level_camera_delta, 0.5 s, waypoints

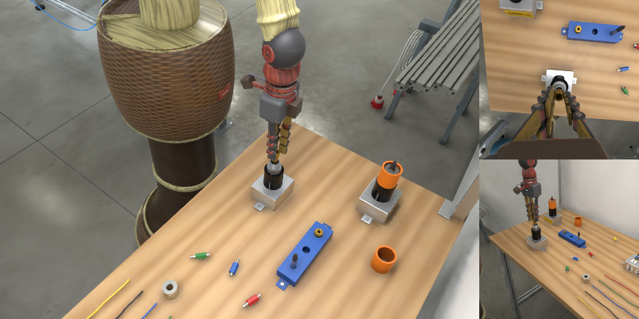R 84 704 672, 0 100 0, -52 0 -85, 19. Base. Camera 883, 0 74 67, 100 0 0

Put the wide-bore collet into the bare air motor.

R500522500500500500481 B500500500
